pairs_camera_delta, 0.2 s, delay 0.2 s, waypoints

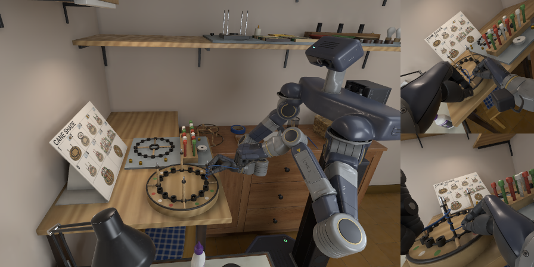R 35 162 981, -78 50 -38, -62 -71 33, 0, tips 11 42 125, 18 49 125, 6 45 64, -11 43 56, -22 41 51. L 153 125 912, -27 76 58, 92 38 -7, 0, tips 14 -41 125, 17 -51 126, 6 -45 63, -10 -43 56, -22 -42 50. Base. Camera 639, 3 -90 -44

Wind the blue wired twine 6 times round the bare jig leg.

R: position x=+0 y=+0 z=+0 thumb thumb_x=+5 thumb_y=+14 thumb_z=-4 index index_x=+0 index_y=-10 index_z=-4 middle middle_x=+0 middle_y=-1 middle_z=+0 ring ring_x=+1 ring_y=+0 ring_z=+0 little little_x=+1 little_y=-1 little_z=+1 | L: position x=-49 y=+45 z=-70 rotation rx=+6.7 ry=+1.9 rz=-2.3 thumb thumb_x=+2 thumb_y=-21 thumb_z=-8 index index_x=+4 index_y=+20 index_z=-9 middle middle_x=+0 middle_y=+0 middle_z=+0 ring ring_x=+0 ring_y=+0 ring_z=+0 little little_x=+0 little_y=+0 little_z=+0 | base forward=+0 left=+0 turn_left=+0.0
